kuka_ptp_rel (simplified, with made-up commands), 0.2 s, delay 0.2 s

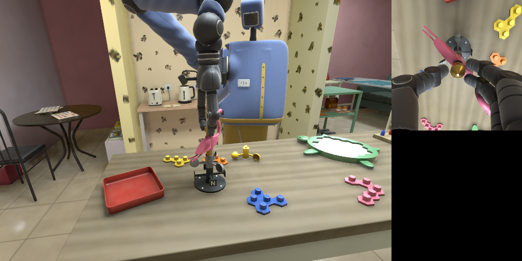R joints 130 32 -123 101 -73 30 -41, 774 -201 205, 1 0 -100, -97 -26 -1, 28, tips 0 -26 176, 15 25 179, -15 25 178. Torso joints 787. Camera 1355 -154 403, -93 -14 -34, -14 99 -4

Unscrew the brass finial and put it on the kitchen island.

PTP_REL {A1 -1.02, A2 0.50, A3 1.62, A4 -0.05, A5 -1.44, A6 -0.78, A7 20.61}
GRIP(27.8)
